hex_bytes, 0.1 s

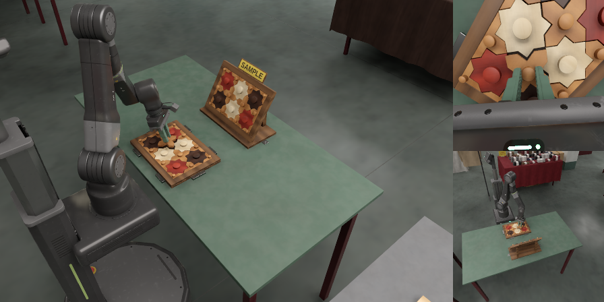R -242 1010 1191, 22 98 -4, -18 0 -98, 20. Base. Camera 1061, 0 67 74, 100 0 0

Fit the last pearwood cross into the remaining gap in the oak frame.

7FC805812800800800FFF800800800
